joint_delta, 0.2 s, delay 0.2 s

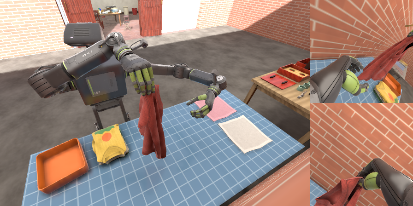R joints 120 -1 -73 79 48 -88 69, 520 131 1314, 57 10 -82, 81 13 58, 0, tips 15 39 125, 22 50 126, 5 47 126, -13 47 122, -27 49 109. L joints 72 68 -56 63 145 -82 2, 495 363 1106, -28 -88 -38, -95 30 2, 46, tips 15 -16 124, 21 -77 125, 4 -77 125, -12 -78 121, -27 -80 110. Torso joints 382. Base. Camera 872 -21 1607, -66 32 -68, 43 90 0

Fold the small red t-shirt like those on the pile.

Rt503533484i496481491m500491495r500500500l500501500 L500500500500500500500499t500501500i500499500m500500500r500500500
